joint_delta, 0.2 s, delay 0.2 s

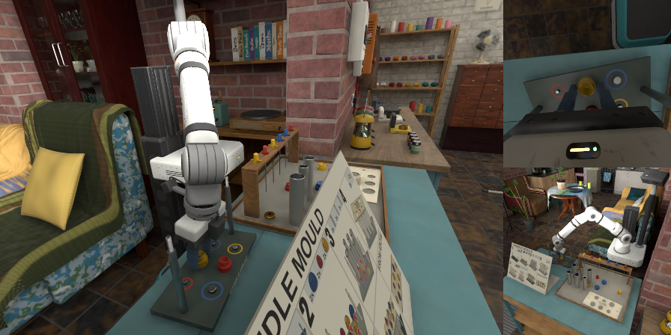R joints 54 47 84 -10 56 133, 382 -505 35, -18 0 -98, 2 100 0, 40. Torso joints 501. Base. Camera 667 -841 416, -38 84 -39, 92 40 -5

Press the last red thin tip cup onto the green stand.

R501483496505521493505 B500500500
